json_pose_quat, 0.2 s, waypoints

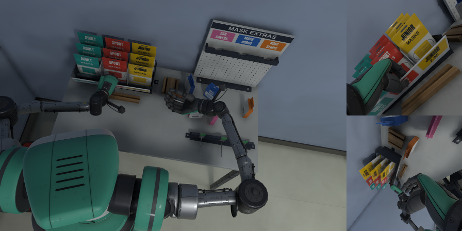R 486 -220 1048, 27 95 17, 10 14 -98, 32, tips 15 23 124, 21 70 125, 4 70 125, -13 71 122, -28 73 109. L 571 41 871, 45 2 -89, -88 18 -44, 0, tips 15 -40 124, 21 -55 125, 4 -52 124, -12 -50 122, -27 -52 109. Base. Camera -65 -170 2043, 41 -7 -91, 12 -98 13
{"right": {"position": [0.486, -0.220, 1.048], "rotation": [0.753, -0.642, 0.071, -0.126], "gripper": 0.032, "thumb": [0.015, 0.023, 0.124], "index": [0.021, 0.070, 0.125], "middle": [0.004, 0.070, 0.125], "ring": [-0.013, 0.071, 0.122], "little": [-0.028, 0.073, 0.109]}, "left": {"position": [0.571, 0.041, 0.871], "rotation": [0.187, -0.623, 0.747, -0.140], "gripper": 0.000, "thumb": [0.015, -0.040, 0.124], "index": [0.021, -0.055, 0.125], "middle": [0.004, -0.052, 0.124], "ring": [-0.012, -0.050, 0.122], "little": [-0.027, -0.052, 0.109]}, "base": [0.000, 0.000, 0.000]}

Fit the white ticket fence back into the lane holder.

{"right": {"rotation": [0.755, -0.641, 0.073, -0.123], "thumb": [0.015, 0.024, 0.124]}, "left": {"position": [0.575, 0.038, 0.870], "rotation": [0.188, -0.630, 0.741, -0.138], "thumb": [0.014, -0.057, 0.117], "index": [0.020, -0.045, 0.121], "middle": [0.004, -0.048, 0.122], "ring": [-0.012, -0.047, 0.120], "little": [-0.028, -0.052, 0.109]}}
